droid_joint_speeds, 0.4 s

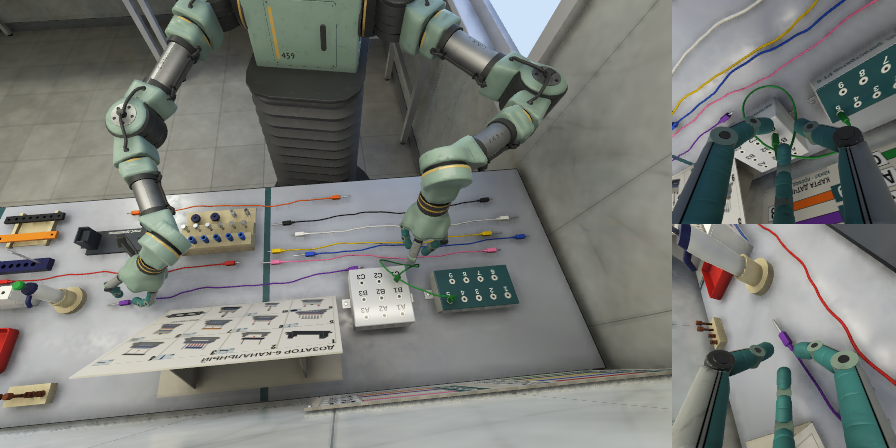R joints 76 23 -91 55 70 -103 -44, 701 -357 52, 32 -63 -71, -32 63 -71, 27, tips 0 -22 147, 19 11 146, -19 11 146. L joints 86 54 -86 101 108 -100 -3, 549 316 133, 23 1 -97, -14 99 -2, 28, tips 0 22 146, 19 -11 147, -20 -11 147. Torso joints 349. Base. Camera 824 165 777, -45 -6 -89, -11 99 0

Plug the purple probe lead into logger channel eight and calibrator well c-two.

[0.00, 0.00, 0.00, 0.01, 0.00, 0.00, 0.00, 0.81, 0.000, 0.000, 0.000, 0.000, 0.000, 0.000, 0.000, 0.000, 0.000, 0.22, -0.84, -0.65, 0.12, 0.07, -0.76, 0.63, 0.80, 0.000, 0.000, 0.000, 0.000, 0.000, 0.000, 0.000, 0.000, 0.000, 0.000, 0.000, 0.000, 0.002]
